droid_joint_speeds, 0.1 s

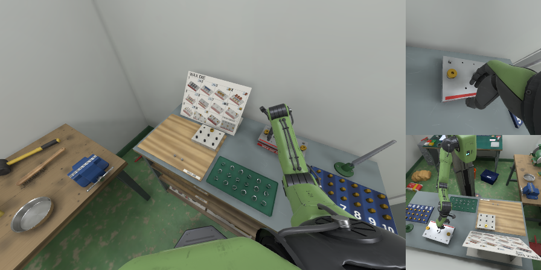R joints 27 32 84 -103 66, 521 -459 100, -6 11 -99, 18 -98 -12, 36, tips 15 21 124, 23 71 125, 6 72 125, -10 40 66. Torso joints 775. Base. Camera 126 -12 675, 63 -10 -77, -15 -99 0

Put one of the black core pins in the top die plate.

[-0.07, -0.19, 0.27, 0.14, -0.49, 0.64, 0.000, 0.000, 0.000, 0.000, 0.000, 0.000, 0.000, 0.000, 0.000, 0.000, 0.000, 0.000, 0.000, 0.000, 0.000, 0.00]
